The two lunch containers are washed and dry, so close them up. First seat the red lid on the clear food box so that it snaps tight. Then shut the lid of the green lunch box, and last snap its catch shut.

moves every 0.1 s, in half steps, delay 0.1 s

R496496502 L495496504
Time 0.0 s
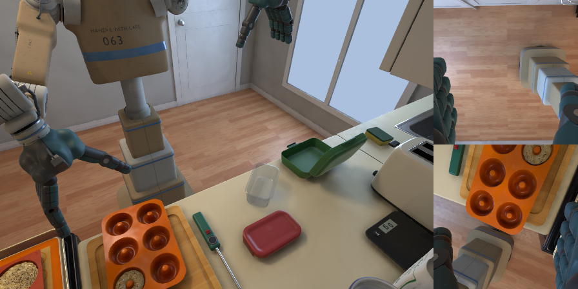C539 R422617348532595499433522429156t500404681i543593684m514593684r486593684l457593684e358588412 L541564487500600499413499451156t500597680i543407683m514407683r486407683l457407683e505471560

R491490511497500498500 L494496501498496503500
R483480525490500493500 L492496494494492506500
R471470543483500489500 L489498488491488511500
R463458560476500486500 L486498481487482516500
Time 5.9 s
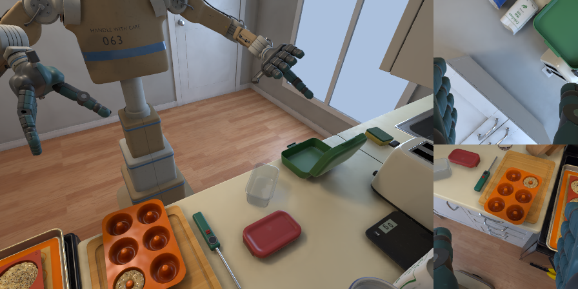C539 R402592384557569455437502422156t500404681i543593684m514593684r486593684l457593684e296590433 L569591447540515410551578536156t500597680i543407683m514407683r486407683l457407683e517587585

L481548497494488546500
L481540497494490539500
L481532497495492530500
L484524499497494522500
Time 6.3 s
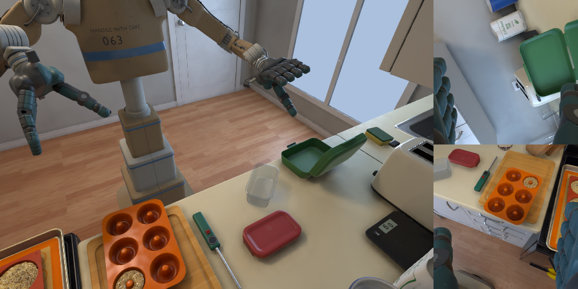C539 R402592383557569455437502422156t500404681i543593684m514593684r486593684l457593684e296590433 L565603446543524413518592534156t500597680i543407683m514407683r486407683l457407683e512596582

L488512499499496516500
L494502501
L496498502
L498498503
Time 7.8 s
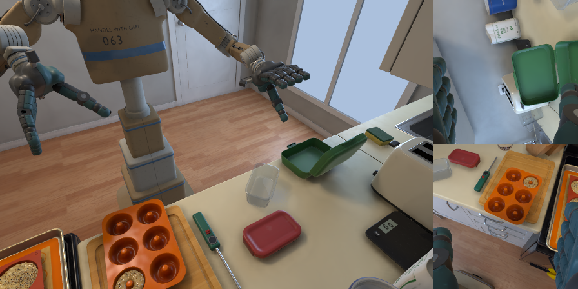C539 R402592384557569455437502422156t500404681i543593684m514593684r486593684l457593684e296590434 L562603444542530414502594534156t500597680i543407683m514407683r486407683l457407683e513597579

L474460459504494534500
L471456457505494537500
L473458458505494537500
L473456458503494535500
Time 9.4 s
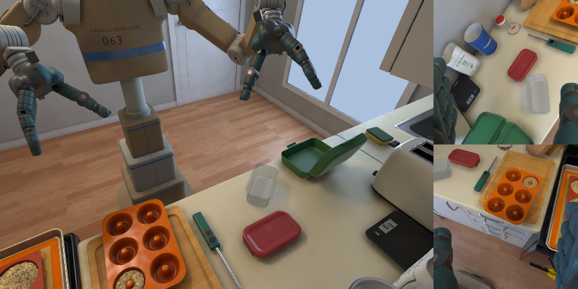C539 R401592383557569455437502422156t500404681i543593684m514593684r486593684l457593684e295589434 L540571405501568426413537533156t500597680i543407683m514407683r486407683l457407683e525581513

L477464463502494533500
L482472473503496524500
L487478484502498516500
L494486494500498507500
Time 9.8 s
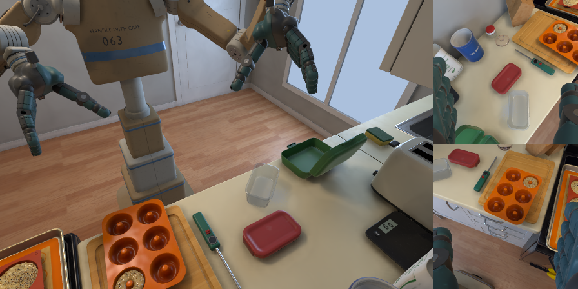C539 R401592383558569455437502422156t500404681i543593684m514593684r486593684l457593684e295589434 L535566397489569428407518531156t500597680i543407683m514407683r486407683l457407683e524574504

hold
L499498504
hold
hold
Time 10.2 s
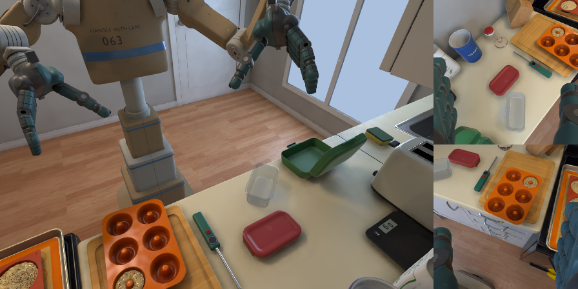C539 R401592383558569455437502422156t500404681i543593684m514593684r486593684l457593684e295589434 L535565397489569428406517530156t500597680i543407683m514407683r486407683l457407683e523574504

hold
L501498503
L502498504499500502500
hold
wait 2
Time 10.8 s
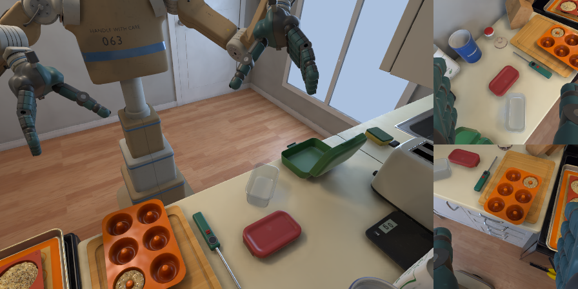C539 R401592383558569455437502422156t500404681i543593684m514593684r486593684l457593684e295589434 L535565397489568428406517530156t500597680i543407683m514407683r486407683l457407683e524574504

hold
R498502503 L501502503
R498512503e516528498 L501512503e497514491
R499522502e513538494 L499524504e497526491
R499532502e513546494 L499534504e497536491
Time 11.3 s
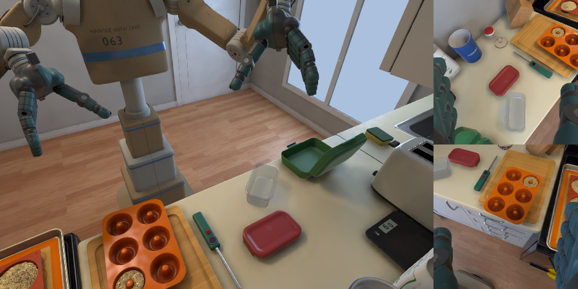C539 R401595384558569455437502422156t500404681i543593684m514593684r486593684l457593684e295593434 L536568397489568428406517530156t500597680i543407683m514407683r486407683l457407683e524578504

R499540502e513554499 L501538503e496540492
R498548503e514562504 L501548503e494546494
R498548503e516562505 L499550504e494548494
R498542503e514556500 L498542503e496544492
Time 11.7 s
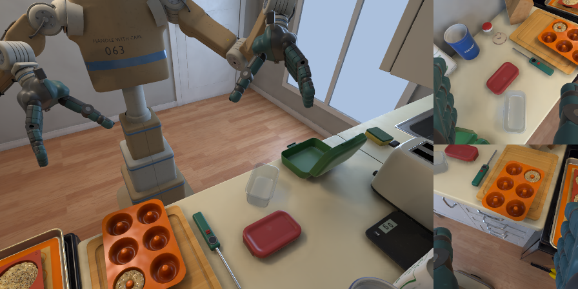C539 R401605383558569455437502422156t500404681i543593684m514593684r486593684l457593684e295604435 L536578397489568428406517530156t500597680i543407683m514407683r486407683l457407683e523588504

R498536503e512550496 L498536503e497540491
R498536503e512550496 L499536502e497540491
R499538502e512552496 L501540503e497540491
R499540502e512552496 L501540503e497542491
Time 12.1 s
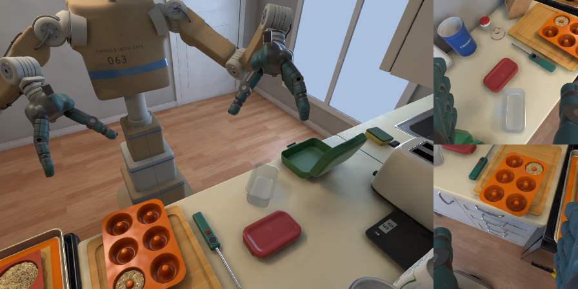C539 R401615383558568455437502422156t500404681i543593684m514593684r486593684l457593684e295613435 L536588397489568428406517530156t500597680i543407683m514407683r486407683l457407683e524597504

R499540502e511550495 L499540504e498542492
R498538503e511550495 L499540504e498542492
R498538503e511550495 L499540504e498542492
R498540503e511552498 L501540503e497542491
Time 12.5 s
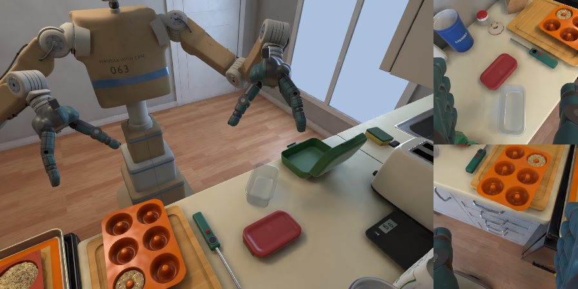C539 R401624383558568455437502422156t500404681i543593684m514593684r486593684l457593684e295622434 L536598397489568428406517530156t500597680i543407683m514407683r486407683l457407683e524607504

R497540501e509550497 L501540503e497542491
R497538501e509548497 L501540503e498542492
R498538503e511548495 L498538503e498540492
R498538503e511548495 L498538503e498540492
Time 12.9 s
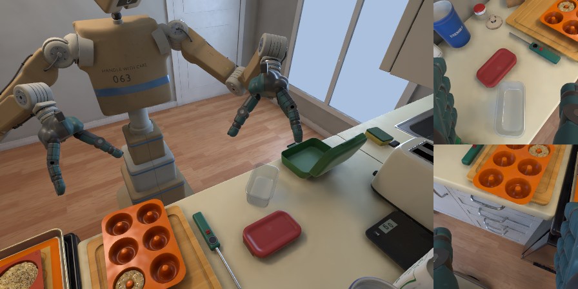C539 R401634383558568455437502422156t500404681i543593684m514593684r486593684l457593684e294630434 L536607397489568428406517530156t500597680i543407683m514407683r486407683l457407683e524617504

R496538502e508546496 L501538503e498540492
R497536501e507544493 L501536503e498538492
R499528502e506536487 L501528503e502536489
R499518502e504524483 L499518504e502526489
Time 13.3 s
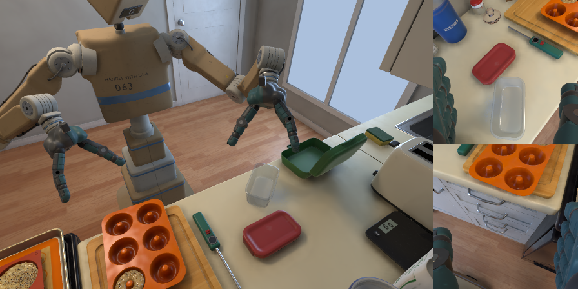C539 R401643383558569455437502422156t500404681i543593684m514593684r486593684l457593684e293637433 L536616397489568428406517530156t500597680i543407683m514407683r486407683l457407683e525626504

R498506503 L499506504
hold
hold
hold
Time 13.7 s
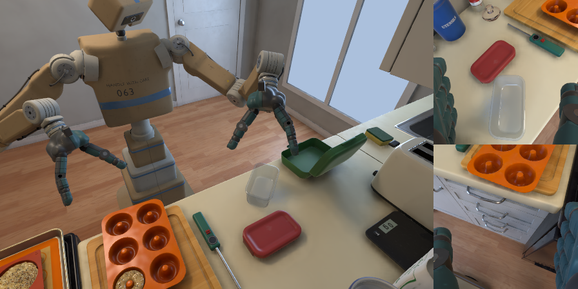C539 R402644383558568455437502422156t500404681i543593684m514593684r486593684l457593684e292638432 L536617397489568428406517530156t500597680i543407683m514407683r486407683l457407683e526627504

hold
hold
L499508483
L502518461499500497500
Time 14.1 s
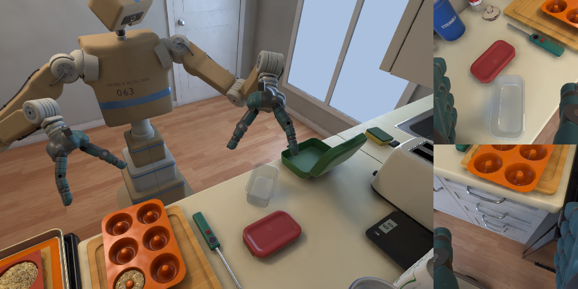C539 R401645383558568455437502422156t500404681i543593684m514593684r486593684l457593684e293638432 L536618397489568428406517530156t500597680i543407683m514407683r486407683l457407683e525627502

R497498501 L505528438498500496500
L507534423498500496500
L507538416499500494500
L507540416499498494500
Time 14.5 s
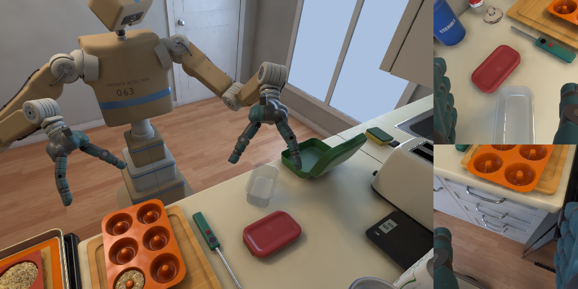C539 R401645383558569455437502422156t500404681i543593684m514593684r486593684l457593684e293638432 L538625382489568427407518531156t500597680i543407683m514407683r486407683l457407683e517626491

L507540416496498495500
L507540416496498495500
L506542418497498493500
L506544422
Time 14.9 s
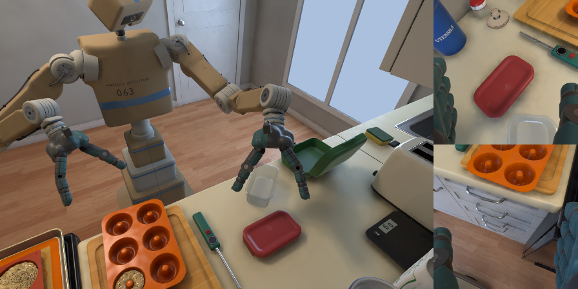C539 R401645383558568455437502422156t500404681i543593684m514593684r486593684l457593684e292638432 L540635362491567427407521531156t500597680i543407683m514407683r486407683l457407683e509619478

L503552442498498496500
L501556462498498496500
L501550484
L499536494
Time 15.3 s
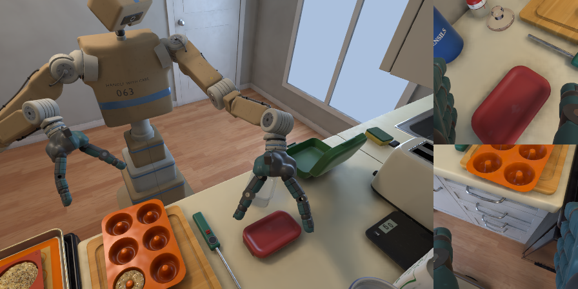C539 R401645383558569455437502422156t500404681i543593684m514593684r486593684l457593684e292638432 L540647349492567426407523530156t500597680i543407683m514407683r486407683l457407683e503610470

L499520504
hold
L496496509
hold
